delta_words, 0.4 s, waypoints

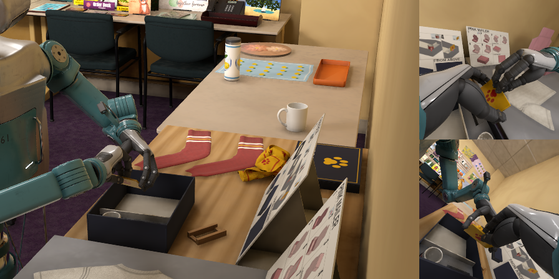R -194 663 1383, 28 77 58, 32 -64 70, 0, tips 15 39 124, 21 53 125, 3 53 126. L -185 682 1404, -32 64 -70, -91 0 42, 81, tips 15 1 124, 21 -95 125, 4 -96 125. Base. Camera 865, 1 38 93, 100 -2 0

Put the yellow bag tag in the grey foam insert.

R right 0 tipaway 0t501513496i500494498m501495498 L right 0 tipaway 0 open 7t500504500i500498500m500496500 B500500500
